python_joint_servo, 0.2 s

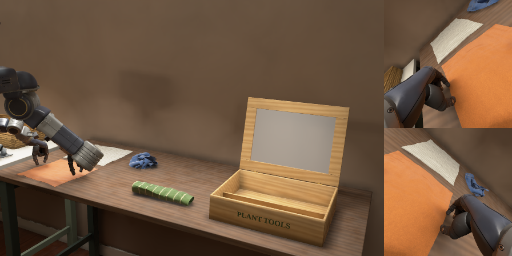R joints 58 48 -112 113 9 -76 71, 424 -131 856, 0 0 -100, 100 -5 0, 17, tips 15 24 125, 15 69 125, 6 43 74, -10 40 66, -21 39 60. L joints 57 48 -109 110 12 -71 63, 438 122 854, 0 0 -100, -100 6 0, 16, tips 15 -25 125, 15 -69 126, 6 -43 74, -10 -40 66, -21 -39 60. Torso joints 622. Base. Camera -911 -1407 1538, 86 44 -25, 46 -89 2
right.servo_j([1.014, 0.842, -1.953, 1.971, 0.160, -1.329, 1.233])
right.gripper.move(0.017)
right.move_thumb(0.015, 0.024, 0.125)
right.move_index(0.015, 0.069, 0.125)
right.move_middle(0.006, 0.043, 0.074)
right.move_ring(-0.010, 0.040, 0.066)
right.move_little(-0.021, 0.039, 0.060)
left.servo_j([0.995, 0.845, -1.906, 1.923, 0.217, -1.237, 1.098])
left.gripper.move(0.016)
left.move_thumb(0.015, -0.025, 0.125)
left.move_index(0.015, -0.069, 0.126)
left.move_middle(0.006, -0.043, 0.074)
left.move_ring(-0.010, -0.040, 0.066)
left.move_little(-0.021, -0.039, 0.060)
torso.move(0.622)
base.move(0.000, 0.000, 0.000)

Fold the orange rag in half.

right.servo_j([1.024, 0.830, -1.978, 1.948, 0.139, -1.301, 1.239])
right.move_index(0.016, 0.069, 0.125)
right.move_middle(0.006, 0.043, 0.075)
left.servo_j([1.005, 0.833, -1.926, 1.903, 0.199, -1.213, 1.101])
left.move_middle(0.006, -0.044, 0.074)
left.move_little(-0.021, -0.040, 0.060)
